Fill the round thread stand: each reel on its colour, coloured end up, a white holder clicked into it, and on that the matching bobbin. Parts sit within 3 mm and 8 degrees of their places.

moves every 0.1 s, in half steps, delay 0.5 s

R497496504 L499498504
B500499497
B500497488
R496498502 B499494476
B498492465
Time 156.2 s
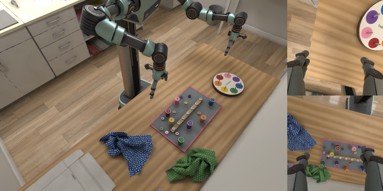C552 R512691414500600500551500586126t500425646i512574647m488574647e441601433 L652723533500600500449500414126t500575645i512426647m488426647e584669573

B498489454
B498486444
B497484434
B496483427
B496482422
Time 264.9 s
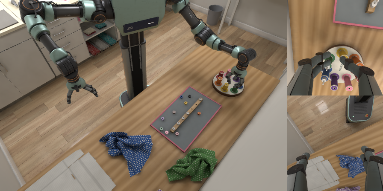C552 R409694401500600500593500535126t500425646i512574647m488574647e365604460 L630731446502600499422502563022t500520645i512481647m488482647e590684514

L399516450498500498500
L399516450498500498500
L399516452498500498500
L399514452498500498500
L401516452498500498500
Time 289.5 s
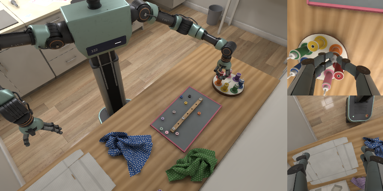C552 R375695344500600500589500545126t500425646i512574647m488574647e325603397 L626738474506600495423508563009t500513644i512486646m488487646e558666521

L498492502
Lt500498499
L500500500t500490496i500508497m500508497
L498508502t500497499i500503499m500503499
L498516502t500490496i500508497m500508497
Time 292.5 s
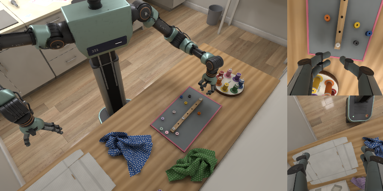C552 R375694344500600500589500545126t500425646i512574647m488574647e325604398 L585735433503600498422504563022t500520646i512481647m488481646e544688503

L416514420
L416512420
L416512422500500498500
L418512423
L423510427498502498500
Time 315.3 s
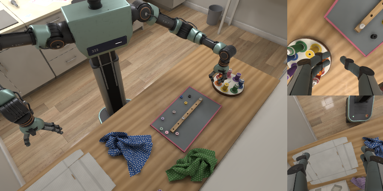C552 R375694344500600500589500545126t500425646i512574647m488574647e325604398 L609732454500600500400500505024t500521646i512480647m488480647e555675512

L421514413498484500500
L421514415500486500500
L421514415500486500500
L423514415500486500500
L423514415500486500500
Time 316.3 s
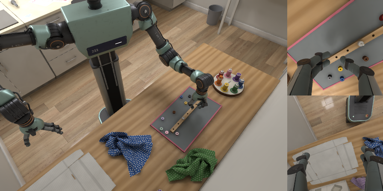C552 R375694344500600500589500545126t500425646i512574647m488574647e325604398 L569740408500600500402500479024t500521646i512480647m488480647e527695474

L442520435500490500500
L453518449500492500500
L468512468
L479506480
L493500493
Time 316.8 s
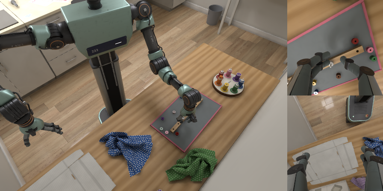C552 R375695344500600500589500545126t500425646i512574647m488574647e325604398 L548745384500600500405500468024t500521646i512480647m488480647e512691455

L498500500
hold
hold
hold
hold
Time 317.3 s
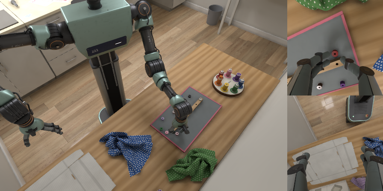C552 R375695344500600500589500545126t500425646i512574647m488574647e325604398 L540749375500600501407500464024t500521646i512480647m488480647e508687448

L502498504
L504498503
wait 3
L500508504
L499520504
L499528504
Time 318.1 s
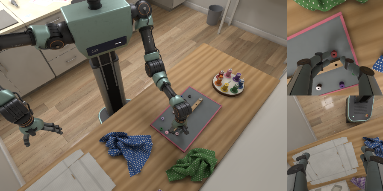C552 R375695344500600500589500545126t500425646i512574647m488574647e325604398 L540749375500600500407500464024t500521646i512480647m488480647e509687448

L500526504t500495500i500504500m500505500
L502518502t500494500i500505500m500506500
L502512502i500505500
Lt500494500i500505500m500506500
Lt500494500i500505500m500506500
Lt500499500i500502500m500506500
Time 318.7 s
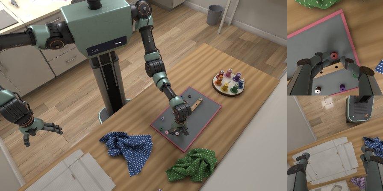C552 R375694344500600500589500545126t500425646i512574647m488574647e325604398 L540753375500600500407500464024t500521646i512480647m488480647e509687448

L500500504t500497499i500502499m500502499
Lt500494497i500505498m500504498
L500498504t500490495i500507497m500506497
L500488504
L503474508t500490496i500507497m500507497
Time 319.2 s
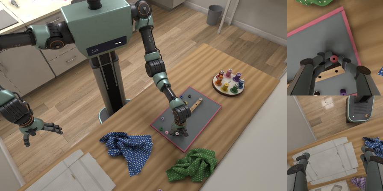C552 R375694344500600500589500545126t500425646i512574647m488574647e325604398 L540755375500600500407500464011t500514647i512485647m488487648e509687448

L515460522t500491497
L533452540
L552454564
L566462581
L573472590500500500500
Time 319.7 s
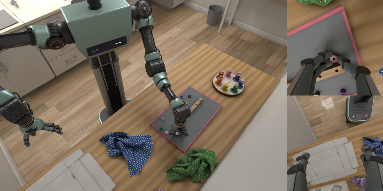C552 R375695344500600500589500545126t500425646i512574647m488574647e325604398 L540754375500600500407500464009t500513645i512486647m488488647e509687448

L578478593
L574482592
L576482591
L576482591
L576484591
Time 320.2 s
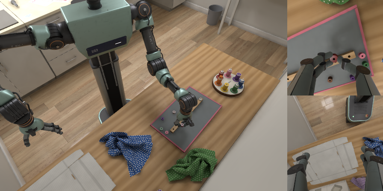C552 R375694344500600500589500545126t500425646i512574647m488574647e325604398 L552744389500600500407500464009t500513645i512486646m488488647e516694462

L573484590
L573484590
L576482591
L576482591
L574482592
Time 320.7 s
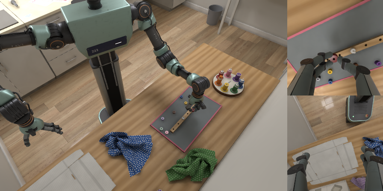C552 R375694344500600500589500545126t500425646i512574647m488574647e325604398 L573739415500600500407500464009t500513645i512486646m488488647e532695482

L574484592
L573484590
L574484592
L574482592
L574482592
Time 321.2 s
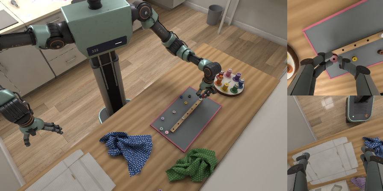C552 R375694344500600500589500545126t500425646i512574647m488574647e325604398 L590735435500600500407500464009t500513645i512486646m488488647e548684504

L573482590
L573482590
L571482588
L567484583
L557484574
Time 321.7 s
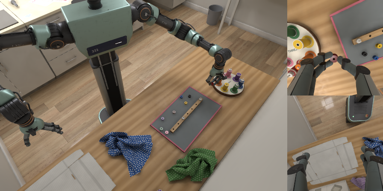C552 R375694344500600500589500545126t500425646i512574647m488574647e325604398 L609731459500600500407500464009t500513645i512486646m488488647e557668520

L543488557
L529490541
L517494526
L508496513
hold
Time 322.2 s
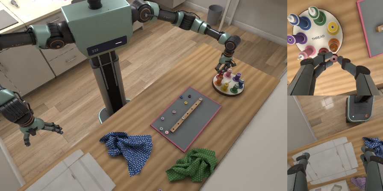C552 R375694344500600500589500545126t500425646i512574647m488574647e325604398 L628727481500600500407500464009t500513645i512486646m488488647e561658524

hold
hold
hold
L496496500
hold
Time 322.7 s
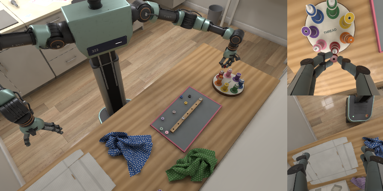C552 R375694344500600500589500545126t500425646i512574647m488574647e325604398 L634726488500600500407500464009t500513645i512486646m488488647e562657522

hold
L498498500
hold
hold
L496508500
L494520501
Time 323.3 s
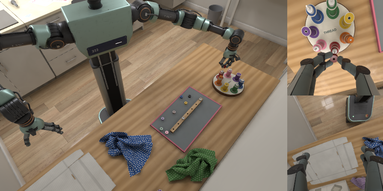C552 R375694344500600500589500545126t500425646i512574647m488574647e325604398 L633726488500600500407500464009t500513645i512486646m488488647e562657523

L496526502
L498524502
L498520502
L498516500
L498510502
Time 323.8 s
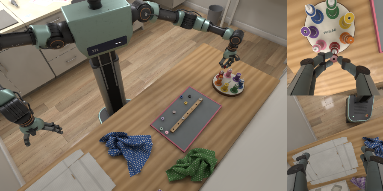C552 R375694344500600500589500545126t500425646i512574647m488574647e325604398 L633728488500600500407500464009t500513645i512486646m488488647e562658522

hold
hold
hold
L498504500
L498510500
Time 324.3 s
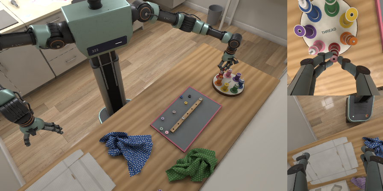C552 R375694344500600500589500545126t500425646i512574647m488574647e325604398 L633733488500600500407500464009t500513645i512486646m488488647e561661520

L498512500
L498508502t500493497i500505498m500505498
L496504502t500498499i500502499m500502499
Lt500501500i500499500m500499500
Lt500502500i500498500m500498500
Lt500503500i500497500m500497500
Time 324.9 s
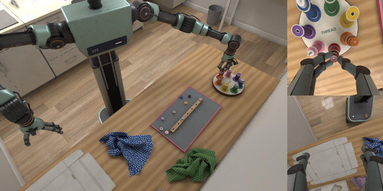C552 R375694344500600500589500545126t500425646i512574647m488574647e325604398 L633735488500600500407500464009t500513645i512486646m488488647e561662518

Lt500503500i500497500m500497500
Li500497500m500497500
hold
L498496502t500504500i500497500m500495500
L498490502i500498500m500496500
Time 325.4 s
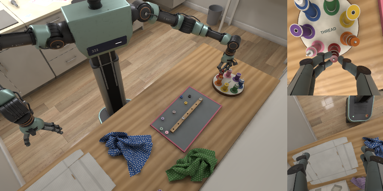C552 R375694344500600500589500545126t500425646i512574647m488574647e325604398 L633736488500600500407500464015t500516646i512483646m488485647e561663518

L498480502
L498470500
L498464502
L498466502
L498476502
hold
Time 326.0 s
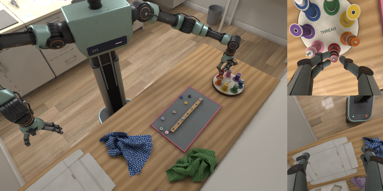C552 R375694344500600500589500545126t500425646i512574647m488574647e325604398 L633735488500600500407500464024t500521646i512480646m488480647e561662519

hold
hold
B499501499
B495508494
B486521485
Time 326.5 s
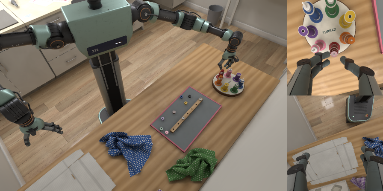C552 R375694344500600500589500545126t500425646i512574647m488574647e325604398 L633728488500600500407500464025t500521646i512480646m488480647e562658522

B477534476
B472541472
B473541472
B478534476
B486522484
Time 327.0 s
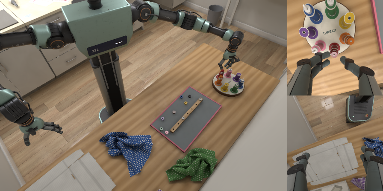C552 R373695348500600501590499543126t500425646i512574647m488574647e325604403 L634728486501600501406501466025t500521646i512480646m488480647e565658523

hold
hold
hold
hold
hold
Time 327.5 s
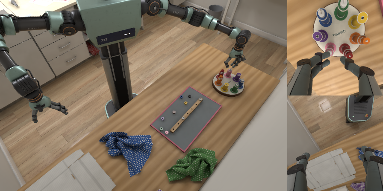C552 R375693375500600499593501535126t500425646i512574647m488574647e330603431 L647729491500600499403499474025t500521646i512479646m488479647e578658530

hold
hold
hold
hold
hold
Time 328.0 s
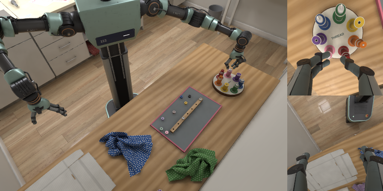C552 R373695372500600500594500535126t500425646i512574647m488574647e329604431 L645728488500600500403500474025t500521646i512479646m488479647e578658529

L489498495500506500500
L480500486500512500500
L460500469500516500500
L442502451500518500500
L426502435500520500500
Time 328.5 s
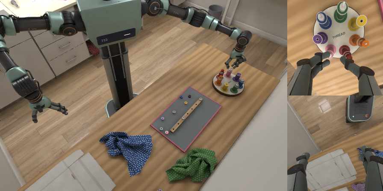C552 R373695373500600500594500535126t500425646i512574647m488574647e329604431 L645728488500600500403500474025t500521646i512479646m488479647e578658530

L417502428500522500500
L412502426498524500500
L410504422498526500500
L412508426500526502500
L414510424500528502500
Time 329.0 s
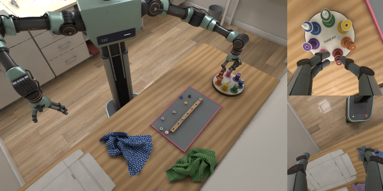C552 R374694373500600500594500535126t500425646i512574647m488574647e329604431 L634729478500600500401501488025t500521646i512479646m488479647e577659532

L412514422500530500500
L412514422500530500500
L414514426500530500500
L412514424500532500500
L412514424500532500500
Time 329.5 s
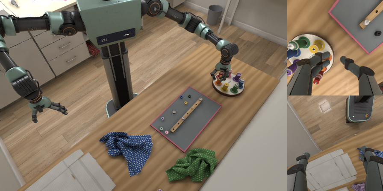C552 R373694373500600500594500535126t500425646i512574647m488574647e329604431 L612731458500600500401500511025t500521646i512479646m488479647e571672527

L414512426500532500500
L414512426500532500500
L414514426500532500500
L414514426500530500500
L414514426500530500500
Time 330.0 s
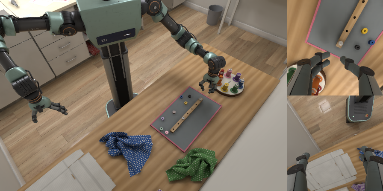C552 R373694373500600500594500535126t500425646i512574647m488574647e329604431 L588736436500600500409500541025t500521646i512479646m488479647e557689509

L414514426500530500500
L414514424498530500500
L412514424498528500500
L414514424500526500500
L414514426500526500500
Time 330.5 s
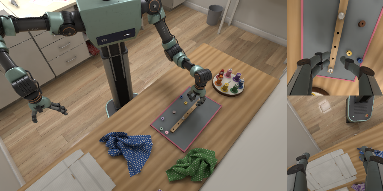C552 R373694373500600500594500535126t500425646i512574647m488574647e329604431 L568739418500600500422500562025t500521646i512479646m488479647e537697489

L414516424498524500500
L419518427498522500500
L425518433498518500500
L435516444498516500500
L446512456500514500500
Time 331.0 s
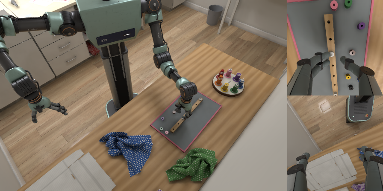C552 R373695373500600500594500535126t500425646i512574647m488574647e329604431 L543744395500600501442500581025t500521646i512479646m488479647e519694472

L466508472
L480504482498504500500
L491500493
hold
hold
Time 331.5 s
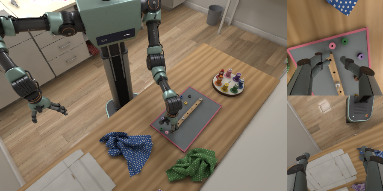C552 R373695373500600500594500535126t500425646i512574647m488574647e329604431 L528748381500600501453500589025t500521646i512479646m488479647e509685458

hold
hold
hold
L505500505
hold
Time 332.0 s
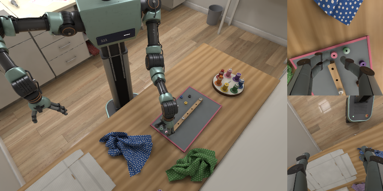C552 R373694373500600500594500535126t500425646i512574647m488574647e329604431 L524749378500600500455500589025t500521646i512479646m488479647e508683456

hold
L502498504
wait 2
L500508502
L500518502
L502524504
L502524504t500495500i500504500m500505500
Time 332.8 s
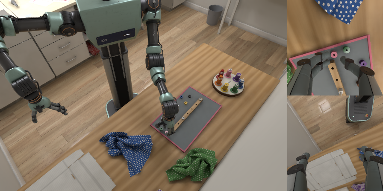C552 R373694373500600500594500535126t500425646i512574647m488574647e329604431 L525749378500600500455500589025t500521646i512479646m488479647e509683456

L502520504t500494500
L500512502i500505500m500505500
Lt500494500i500505500m500506500
Lt500494500i500505500m500506500
Lt500499500i500499500m500506500
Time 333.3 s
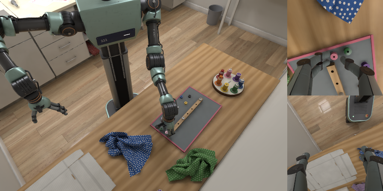C552 R373695373500600500594500535126t500425646i512574647m488574647e329604431 L525754378500600500455500589024t500521646i512480646m488480647e510682456

Lt500497498i500502499m500502499
Lt500494497i500505498m500503498
L502498504t500490496i500508497m500505497
L502488504t500493497i500505498m500503498
L505474507t500494498
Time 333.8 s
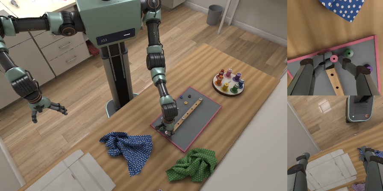C552 R373694373500600500594500535126t500425646i512574647m488574647e329604431 L525755378500600500455500589012t500515647i512484647m488487648e510682455

L518462518i500506498
L537458536
L559462557i500507498m500503499
L575468571t500493497m500504499
L584474578t500492497i500508498
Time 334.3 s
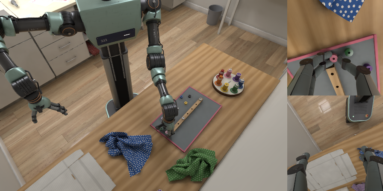C552 R373695373500600500594500535126t500425646i512574647m488574647e329604431 L526752379500600500455500589010t500513645i512484646m488488646e510683456

L586478578
L586480580i500508497m500505498
L584482578
L587484582
L588484580
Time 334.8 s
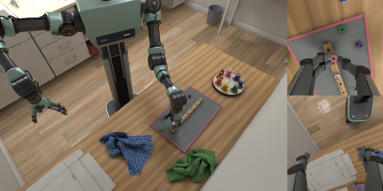C552 R373694373500600500594500535126t500425646i512574647m488574647e329604431 L543744394500600499455501589010t500513645i512484647m488488646e515693468

L586484580
L586484580
L584484578
L586484578
L586484580
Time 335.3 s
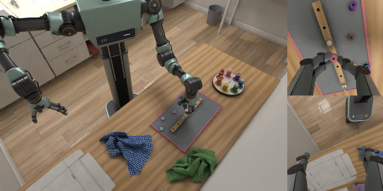C552 R373694373500600500594500535126t500425646i512574647m488574647e329604431 L565740415501600500455501589010t500513645i512485646m488488646e532698485

L587484582
L584482580
L584484578
L584484578
L586484580
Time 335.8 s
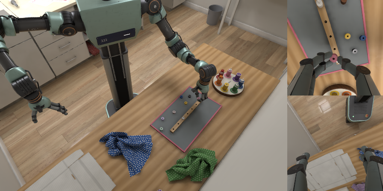C552 R373694373500600500594500535126t500425646i512574647m488574647e329604431 L587736435500600500455500589010t500513645i512485646m488488646e552692505

L586482580
L584482580
L584484580
L582486579i500509497m500504499
L584486580
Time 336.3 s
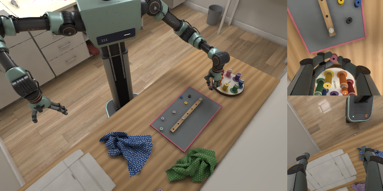C552 R373694373500600500594500535126t500425646i512574647m488574647e329604431 L606733453500600500455500589010t500513645i512485646m488488646e568677523

L584486578
L584486578
L578486575
L566488564
L552490550
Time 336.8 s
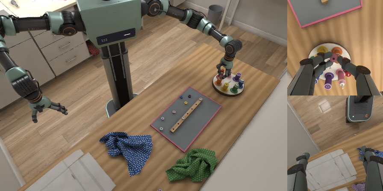C552 R373694373500600500594500535126t500425646i512574647m488574647e329604431 L628729473500600500455500589010t500513645i512485646m488488646e576660533

L534494534
L519496522
L507496511
hold
hold
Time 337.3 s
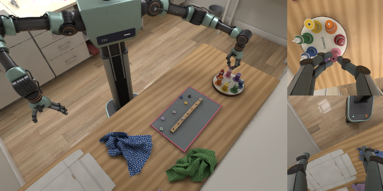C552 R373694373500600500594500535126t500425646i512574647m488574647e329604431 L647726490500600499455501589010t500513645i512485646m488488646e579656530

hold
hold
hold
L494498501
hold
hold
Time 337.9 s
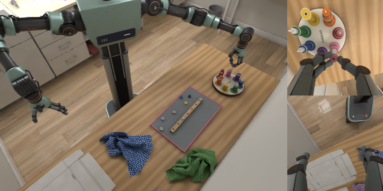C552 R373694373500600500594500535126t500425646i512574647m488574647e329604431 L650726493500600500455500589010t500513645i512485646m488488646e579656529

hold
L500508502
L500518502
L500524502
L498524502
L498522502
L498518502
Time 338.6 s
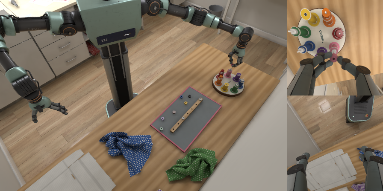C552 R373694373500600500594500535126t500425646i512574647m488574647e329604431 L649726493500600500455500589010t500513645i512485646m488488646e579656529

hold
hold
hold
L496506502
L498512502
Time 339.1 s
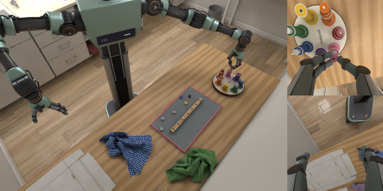C552 R373694373500600500594500535126t500425646i512574647m488574647e329604431 L650733493500600500455500589010t500513645i512485646m488488646e578660526

L498512500
L498508500t500494498i500507497m500503499
Lt500498499i500502499m500501500
L498500502500500500500t500501500i500499500m500499500
Lt500502500i500498500m500498500
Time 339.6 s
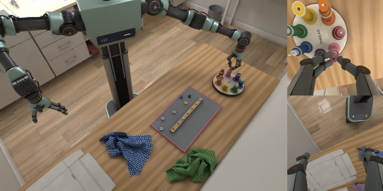C552 R373694373500600500594500535126t500425646i512574647m488574647e329604431 L650735493500600500455500589010t500513645i512485646m488488646e578661525

Lt500503500i500497500m500496500
Lm500497500
hold
L498496502t500502500i500501500m500498500
Lt500504500i500498500m500496500
